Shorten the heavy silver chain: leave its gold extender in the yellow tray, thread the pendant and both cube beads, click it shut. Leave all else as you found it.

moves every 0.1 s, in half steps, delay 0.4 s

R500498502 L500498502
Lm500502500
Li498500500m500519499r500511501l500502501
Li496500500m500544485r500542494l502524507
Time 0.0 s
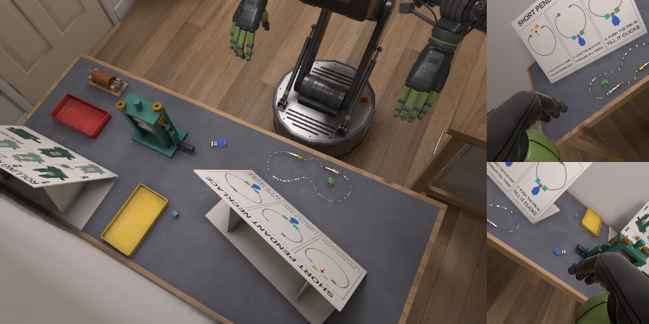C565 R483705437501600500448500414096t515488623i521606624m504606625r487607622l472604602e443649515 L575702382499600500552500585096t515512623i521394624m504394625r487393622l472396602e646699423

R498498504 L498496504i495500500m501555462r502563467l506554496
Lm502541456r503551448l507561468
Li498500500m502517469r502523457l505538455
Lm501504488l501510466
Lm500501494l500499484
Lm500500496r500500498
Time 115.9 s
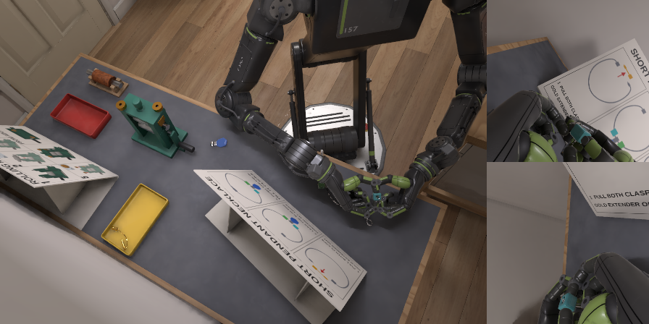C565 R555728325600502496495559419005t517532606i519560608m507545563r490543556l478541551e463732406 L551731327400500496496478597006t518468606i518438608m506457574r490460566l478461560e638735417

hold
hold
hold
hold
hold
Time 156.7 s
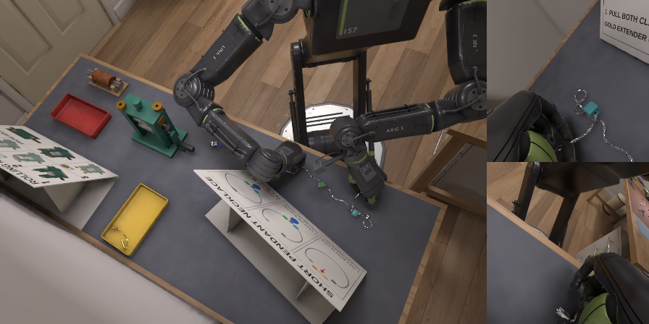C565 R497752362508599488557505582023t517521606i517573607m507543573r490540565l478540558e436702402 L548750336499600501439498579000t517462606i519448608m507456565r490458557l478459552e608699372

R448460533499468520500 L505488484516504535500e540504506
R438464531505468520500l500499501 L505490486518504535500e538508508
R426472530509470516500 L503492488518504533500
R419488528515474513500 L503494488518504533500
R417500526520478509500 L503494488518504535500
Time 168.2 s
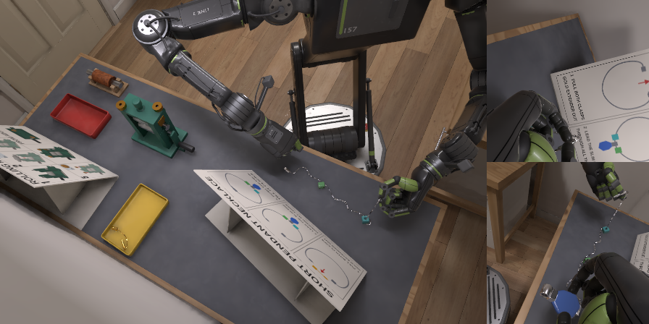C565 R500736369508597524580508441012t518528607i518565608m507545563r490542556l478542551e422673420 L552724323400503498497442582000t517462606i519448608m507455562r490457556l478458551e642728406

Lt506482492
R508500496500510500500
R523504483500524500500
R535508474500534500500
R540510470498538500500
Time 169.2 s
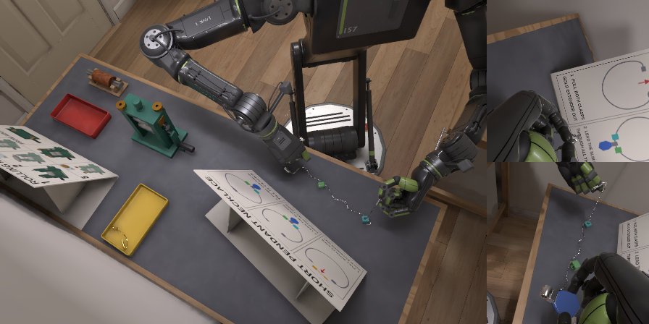C565 R507738362514597521562508422012t517528607i518564607m507545563r490543556l478542551e425686415 L552724323400503498497442582000t517462607i519448608m507455562r490457556l478458551e642728406

R539510472498538500500
R540508470498538500500
R540510470500538500500 L502496502
R542510470498538500500
R542510470496538500500
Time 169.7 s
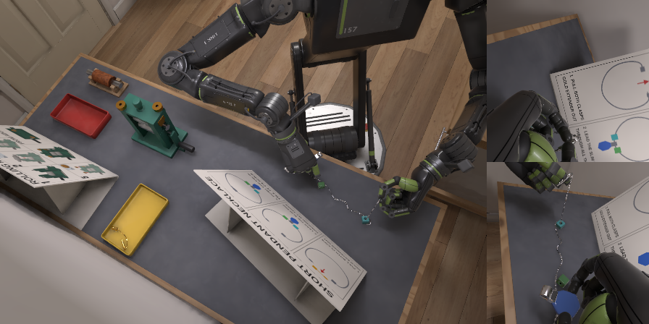C565 R517742354521597514531507405012t517528607i518564607m507545563r490543556l478542551e434703408 L552724323400502498498443582000t517462607i519448608m507455562r490457556l478458551e642728406

R544508468494538498500
R546508466490538498500
R546504466486534497500
R544498466480530495500i500493498
R540494470472522495500
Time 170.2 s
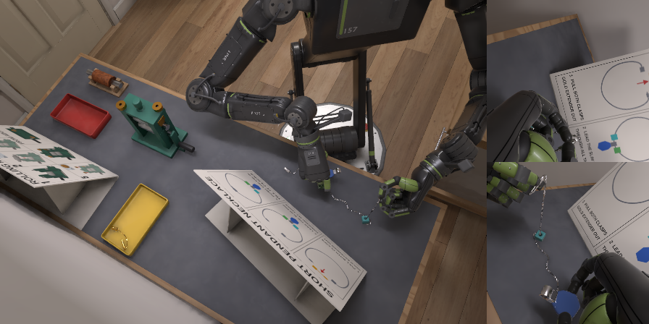C565 R528745345525597504496505400012t517528607i518564607m507545563r490543556l478542551e451720399 L552724323400502498498443582000t517462607i519448608m507455562r490457556l478458551e642728406

R531488478466512494500e526516501
R519482485462502496500
R508478490462496496500
R500478496462490498500
R496478500464486498500
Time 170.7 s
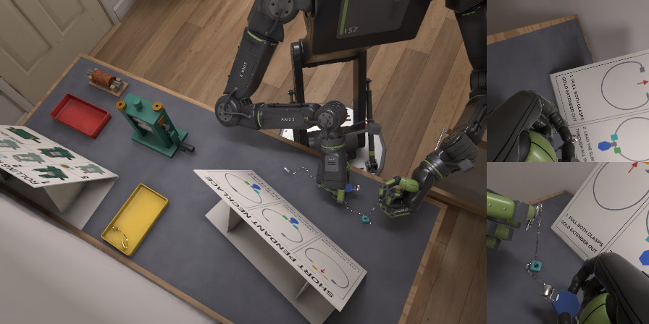C565 R539745335528594480470489405012t517528607i517565608m507545563r490543556l478542551e466729396 L552724323400502498498443582000t517462607i519448608m507455562r490457556l478458551e642728406

R494478504466482498500
R494478504466482498500e457482524
R492478504464482498500e459480524
R492478504466482500500
R492478504466484500500
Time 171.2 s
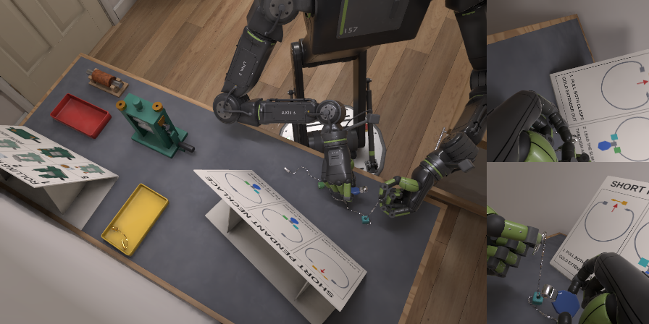C565 R541740331533582452476458412012t517528607i517565608m507545563r490543556l478542551e459728402 L552724324400502498498443582000t517462607i519448608m507455562r490457556l478458551e642728406

R492478504466484498500
R494480504468484498500
R494482502472486499500
R496486502480488499500
R498490502486492501500
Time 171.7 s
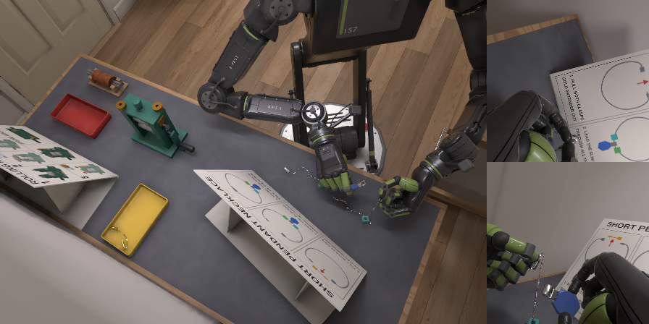C565 R539733331542563435489432427012t517528607i517565608m507545563r490543556l478542551e449724409 L552724323400502498498443582000t517462607i519448608m507455562r490457556l478458551e642728406

R500494502
hold
hold
hold
hold
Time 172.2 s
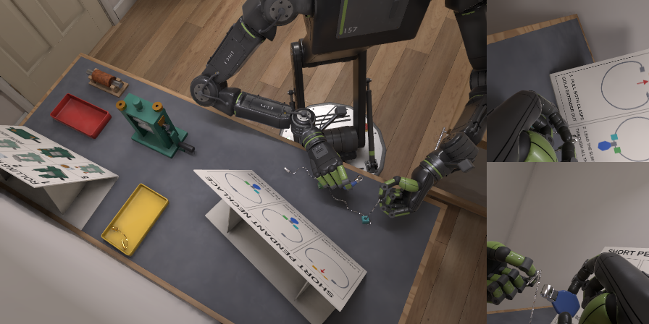C565 R538730331549550429497419441012t517528607i517565608m507545563r490543556l478542551e446722412 L552724323400502498498443582000t517462607i519448608m507455562r490457556l478458551e642728406

R498496500
hold
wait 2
R514506493498500498500 L500498504498494506500
R527514481e529520481 L500498504497490512500
R535516476500502498500e537522476 L502498506497488516500
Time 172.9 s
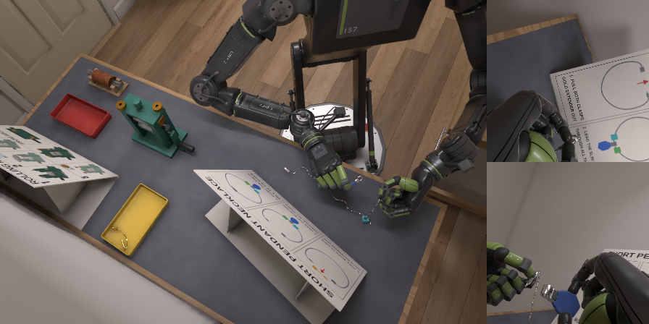C565 R537729331549550429496419441012t517528607i517565608m507545563r490543556l478542551e446722412 L552724323400502498498443582000t517462607i519448608m507455562r490457556l478458551e642728406

R533516476502502498500 L504498506495488516500
R531516478 L502498506495490514500
R527512479500500498500 L500498504498492510500
R517504487 L500496504500496506500
R506496492
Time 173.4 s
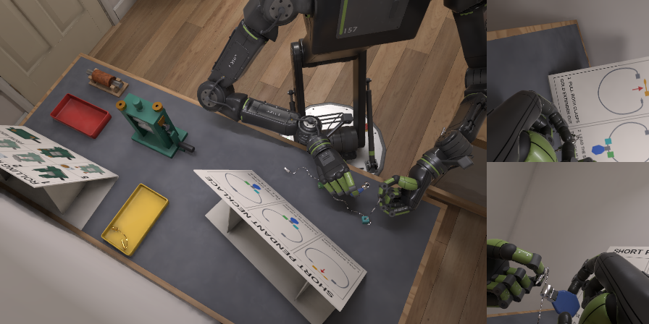C565 R544733325549549428494419441012t517528607i517565608m507545563r490543556l478542551e453726408 L552723324401492490497445583000t517462607i519448608m507455562r490457556l478458551e640732412

R500490494 L502498502
R500486494
R500484494
R500484494
R500486494
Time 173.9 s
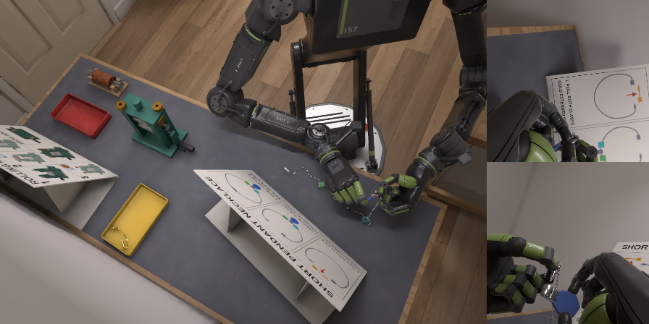C565 R547734321550549428494420441012t517528607i517565608m507545563r490543556l478542551e457728406 L552723324402487487497445583000t517462607i519448608m507455562r490457556l478458551e639734414

R500486494
R500488496t501505497i502492496
hold
hold
R500498502
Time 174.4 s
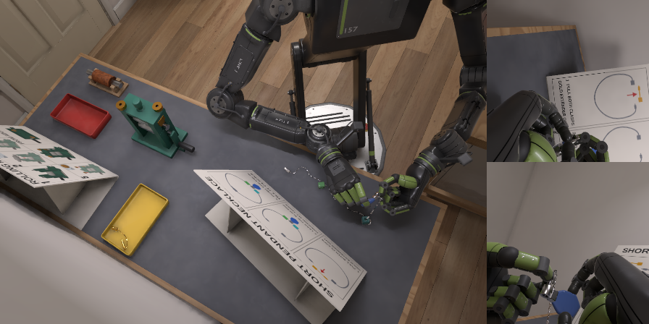C565 R547731319550549428494420441012t517528607i517565608m507545563r490543556l478542551e458728404 L552723324402487487497445583000t517462607i519448608m507455562r490457556l478458551e639734414

L500498502t505487494i504516486
Lt501495498i501506495
Lt500501500i500499500
Lt500503500i500497500
Lt500506500i500495500
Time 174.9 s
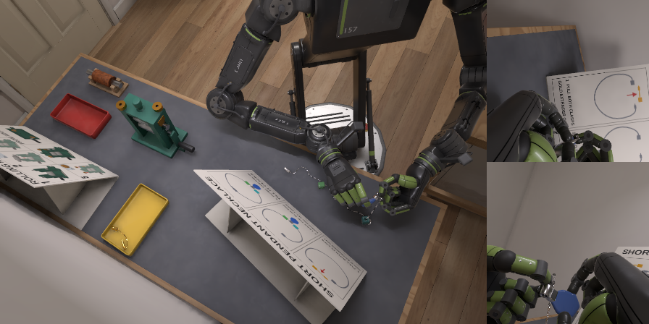C565 R547730319550549428494420441012t518528607i518564607m507545563r490543556l478542551e457727404 L552723324402487487497445583000t517462607i519448608m507455562r490457556l478458551e639734414

Lt500509500i499490500m500501505r500502504l501502502
Lt500507500i499493500m500501506r500501504l501503504
Lt500501500m500499507r500502507l500501504
Lt500497500m500500506l500501503
Lt500497500m500500505r500500504
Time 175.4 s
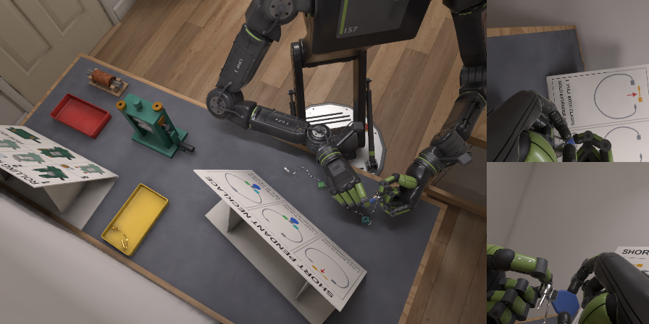C565 R547730319550549428494420441012t518528607i518564607m507545563r490543556l478542551e457727404 L552723324402487487497445583004t518468607i519442608m507456563r490458557l478458551e639734414

Lm500501504r500500502l500500502
Lr500500502l500500502
hold
Lr500500501l501500502
L510498502r500500501
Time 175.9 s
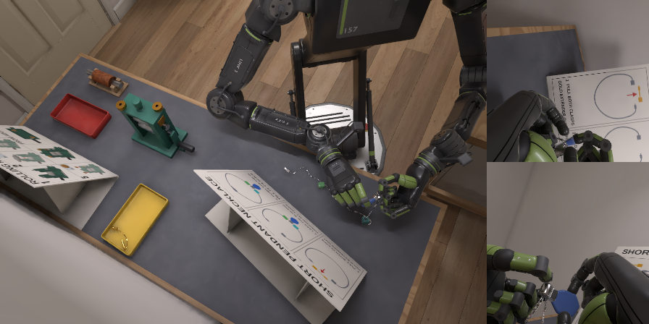C565 R547730319550549428494420441012t518528607i518564607m507545563r490543556l478542551e457727404 L552723324402487487497445583006t518468607i518438608m507456573r490459564l478461556e639734414

L526500505498500500500
L534506510496502498500l500500501
L529514511494506492500
L517520513493510488500
L505520512491510484500
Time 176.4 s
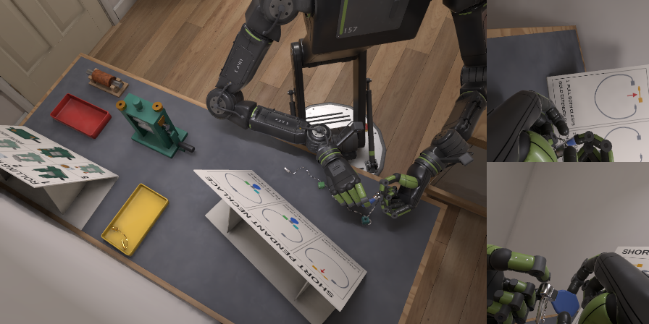C565 R547730319550549428494420441012t518528607i518564607m507545563r490543556l478542551e457727404 L555723324402487487496445584006t518468607i518438608m507457574r490460566l479460559e641733415

L499520512491510484500
L499516512493510486500
L500512508497506490500
L500504506498504496500
hold
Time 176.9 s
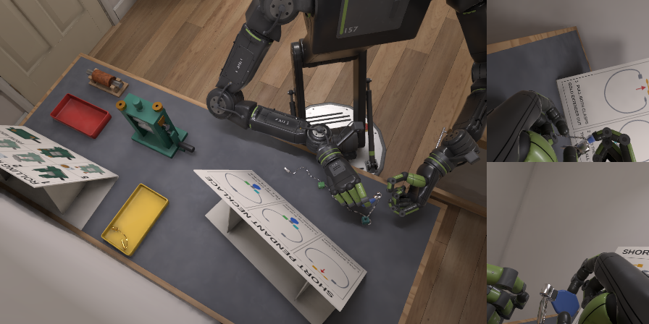C565 R547730319550549428494420441012t518528607i518564607m507545563r490543556l478542551e457727404 L558729327400497495497452587006t518468607i518438608m507457574r490460566l478460559e647731415

hold
hold
hold
hold
L498496500
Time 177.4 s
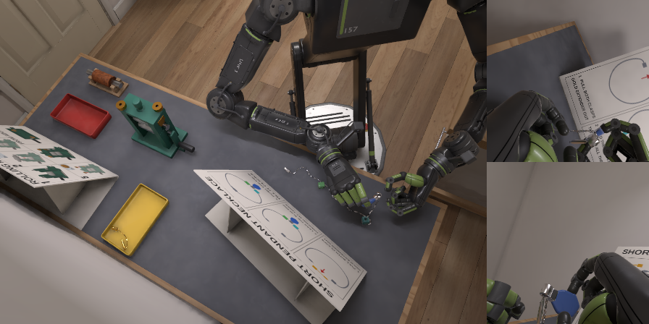C565 R547730319550549428494420441012t518528607i518564607m507545563r490543556l478542551e457727404 L559731328400502498498453588006t517468607i518438608m507457574r490460566l478460559e648730415

hold
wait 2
L496498502492500500500
L492498500482500501500
L488500499474500501500
L488500499472500501500
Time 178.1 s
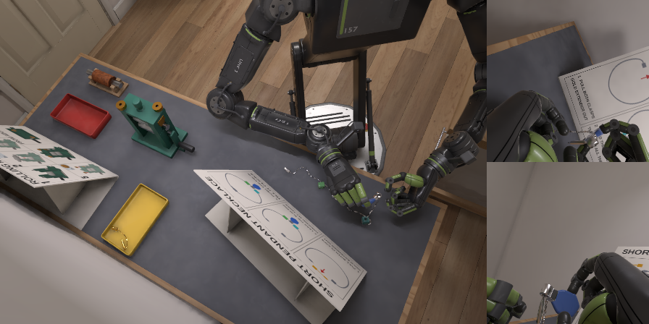C565 R547730319550549428494420441012t518528607i518564607m507545563r490543556l478542551e457727404 L558731328400502498498453588006t517468607i518438608m507457574r490460566l478460559e647730414

L484498501476500501500
L482498501480500499500e490506496
L480498501488500499500e490504494
L480498499e486504493
L486496501e490502496
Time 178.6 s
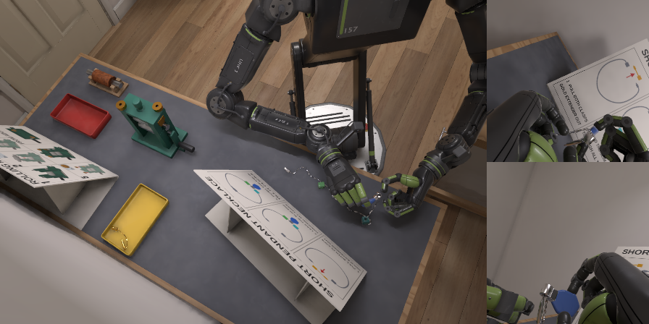C565 R547730319550549428494420441012t518528607i518564607m507545563r490543556l478542551e457727404 L555731327400501498498473596006t517468607i518438608m507457574r490460566l478460559e644732416

hold
hold
hold
hold
L500500502
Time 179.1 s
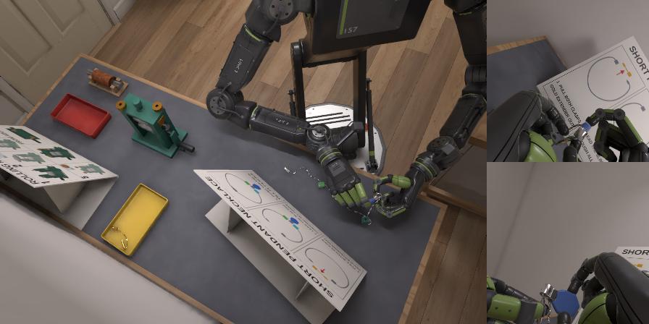C565 R547730319550549428494420441012t518528607i518564607m507545563r490543556l478542551e457727404 L551731327400501498498478597006t517468607i518438608m507457574r490460566l478460559e642733414

hold
hold
L502498502
hold
hold
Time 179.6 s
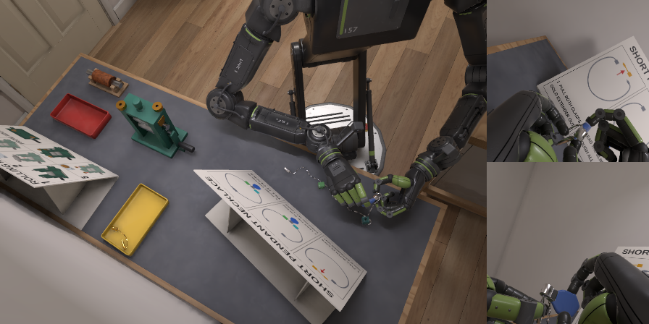C565 R547730319550549428494420441012t518528607i518564607m507545563r490543556l478542551e457728404 L551731327400501498498478597006t517468607i518438608m507457574r490460566l478460559e642733414

hold
hold
Rt499506497i500493498 L502498502
hold
hold
hold
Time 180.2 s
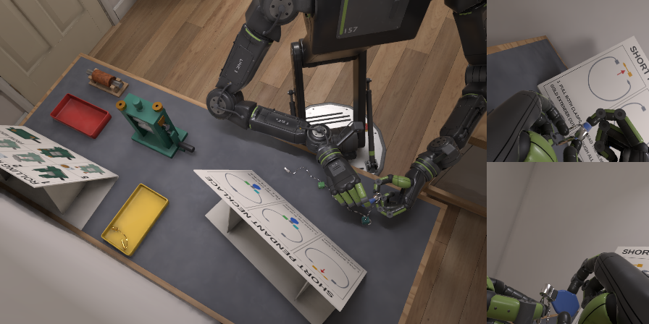C565 R547730319550549428494420441012t518528607i518564607m507545563r490543556l478542551e457728404 L552731327400501498498478597006t517468607i518438608m507457574r490460566l478460559e642733414

Lt500495500i500505500
hold
Li501505500
Li501505500
Li501505500
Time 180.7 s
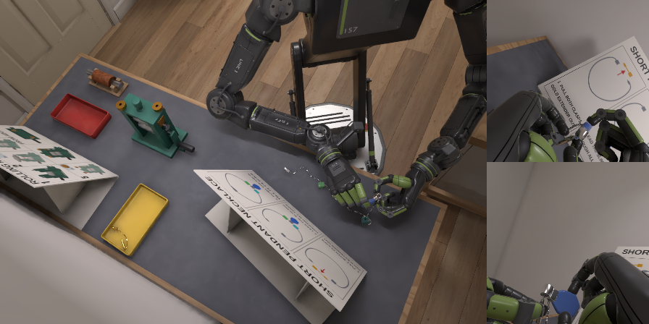C565 R547730319550549428494420441012t517528607i517565608m507545563r490543556l478542551e457728404 L552731327400501498498478597006t517468607i518438608m507457574r490460566l478460559e643733414

Lt500499500i500505500
Lt500498498i500504498
Lt501489493i502512492m500500498r500500498l500500498
Lt503481487i504518486m500500497r500500497
Lt503480487i504518486m500500497l501500497
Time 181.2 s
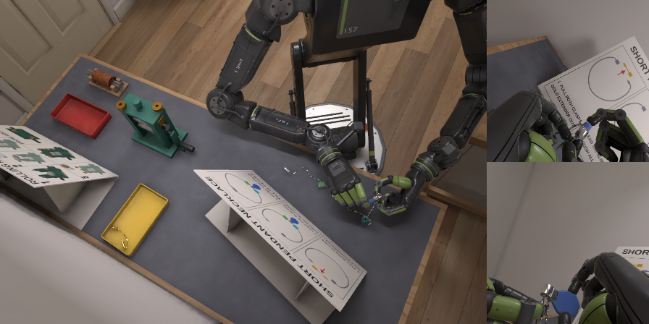C565 R547730319550549428494420441012t517528607i517565608m507545563r490543556l478542551e457728404 L552731327400501498498478597000t517463607i519446608m507456574r490460566l478460559e643733414

Lt503483490i503516488m500500497r500500497
Lt503482489i503517487m500500497r500500497l501499498
Li504518487m500500497l500500498
Lt504481488m500500497r500500497l500500498
hold
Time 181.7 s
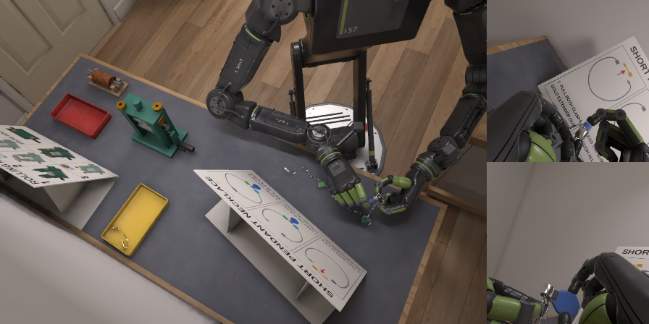C565 R547730319550549428494420441012t517528607i517565608m507545563r490543556l478542551e457728404 L552731327400501498498478597000t517461605i520449607m507456571r490460563l479460557e643733414

Lt504480487i504519485m500500497r500499497l500499498
R500492498i502492497
R500488494 Lm500500497r500499498l500499498
R498484492
R496486494
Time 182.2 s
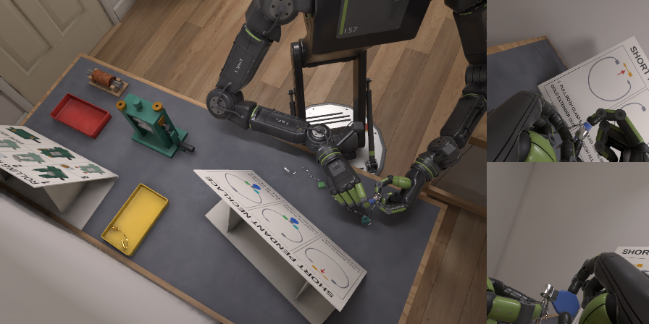C565 R547730319550549428494420441012t517528607i517565608m507545563r490543556l478542551e457728404 L552731327400501498498478597000t517461605i519449608m507456567r490460559l479460554e643733414

R492486496 Lm500499499r499499499l500499499
R490488496
R488490495
R488492497
R492494500
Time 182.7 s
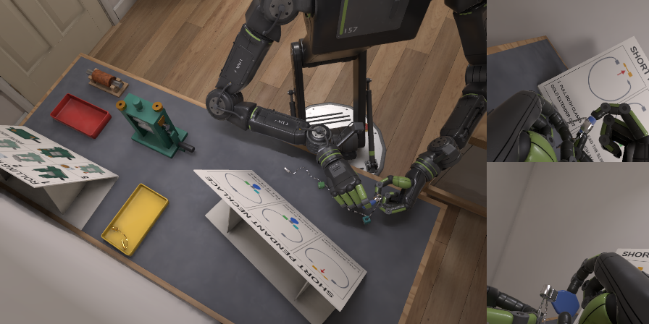C565 R547728317550549428494420441012t517528607i518565608m507545563r490543556l478542551e457726402 L552731327400501498498478597000t517461605i519449608m507456563r490459557l478459552e643733414

hold
hold
hold
hold
hold
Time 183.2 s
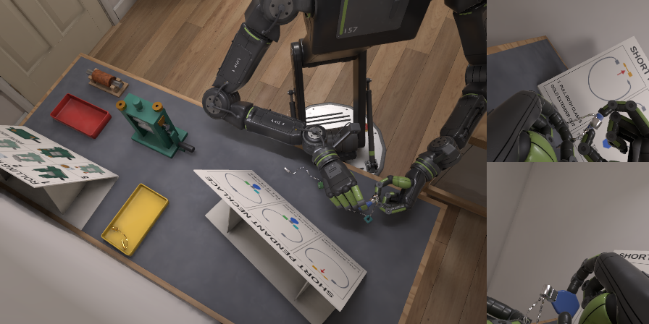C565 R544726316550549428494420441012t517528607i518565608m507545563r490543556l478542551e455725402 L552731327400501498498478597000t517461605i519449608m507455563r490458556l478458551e643733414

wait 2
Rt500503498i500496498
Rt499500500i500499500
Rt500498500i500502500
Rt500495501i500504500
Rt499492499i499510499m500499503r500499502l500499501
Rt499491499m500499506r500498506l501498505
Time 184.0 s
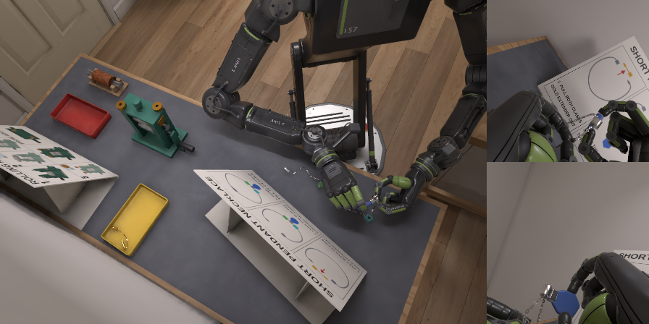C565 R544726316550549428494420441012t517528607i518565608m507545563r490543556l478542551e455725402 L552731327400501498498478597000t517461605i519449608m507455563r490458556l478458551e643733414

Rt500496499i499505499r500499504l500499503
Ri499500500m500500506r500497504l501499505
Rt500501500m500500506r500499505l501499504
Rl501499503
Rr500501503l500499502
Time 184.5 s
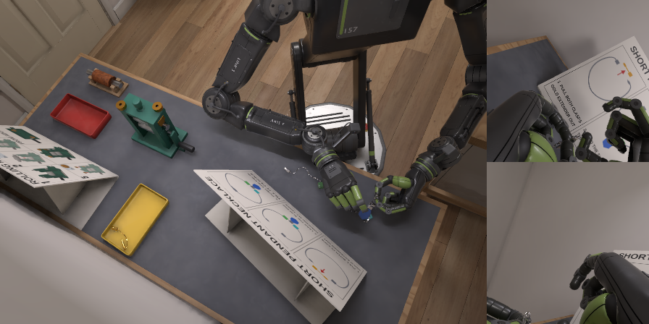C565 R544726316550549428494420441026t516518606i517575608m507543568r490541560l478540555e455725402 L552731327400501498498478597000t517461605i519449608m507455563r490458556l478458551e643733414

hold
Rr500500501l500500501
hold
R496496502t501504500i501495500
R476496503e478484503 L500492502506500500500
R456496504502498504500 L500488500516500501500
R464486504505494514500t500502500i500499500 L500482496524498499500
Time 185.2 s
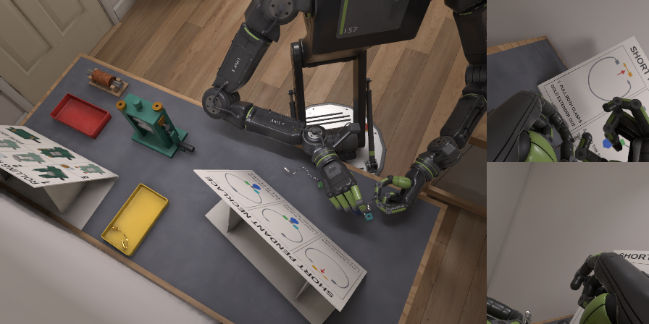C565 R544726316550549428494420441025t516519606i516574608m507543574r490540566l478539559e455725402 L552731327400501498498478597000t517461605i519449608m507455563r490458556l478458551e643733414

R486474507507490524500 L500480494530498499500
R506468508508486530500t500499500i500499500 L502478494532498500500
R518470509510484535500t500501499i500497499m500500499r500500499l500500499 L504480494532500500500
R523470511512484535500t500501500i500501500m500500501r499500500l501500500 L502480494530500499500
R523470511512484535500t500501500i500501500 L500480496526500501500
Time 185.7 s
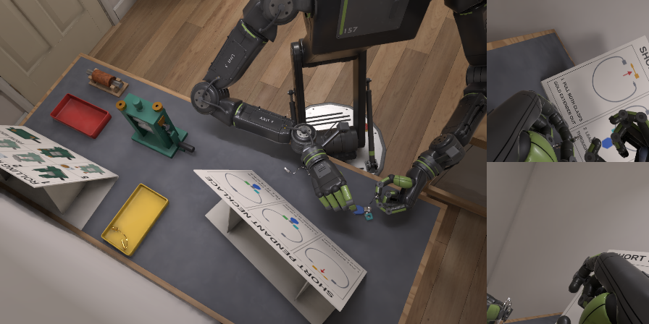C565 R537723317547556432504421438018t517524606i517569608m507543574r490540566l478539559e446716401 L551728326400501498497462592000t517461605i519449608m507455563r490458556l478458551e642732412

R521472513512482535500r500500501l500500501 L500486500520500501500
R517474515510480533500 L500490500512500501500
R511478519510480533500 L500492500506500498500
R505480522512478531500
R499484524513476529500 L502498504500500500500
